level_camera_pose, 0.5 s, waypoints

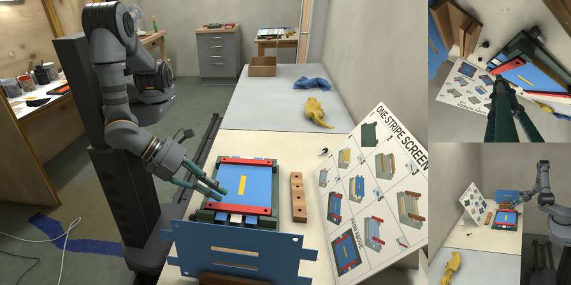R -18 469 512, 76 64 -10, -58 74 35, 13. Base. Camera 572, -4 52 85, 100 7 0
R496617378576564490442574535013 B500500500

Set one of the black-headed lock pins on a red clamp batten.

R473624379561575524435531569007
